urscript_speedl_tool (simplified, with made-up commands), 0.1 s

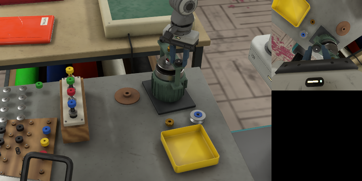R 144 804 1126, 0 100 -1, -88 0 48, 34. Base. Camera 1020, 0 64 77, 100 0 0

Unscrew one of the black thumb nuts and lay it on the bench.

speedl(in_tool([0.004, 0.003, 0.000, -0.01, 0.00, 2.16]), a=5)
rq_move(177)
set_base([0.000, 0.000, 0.00])
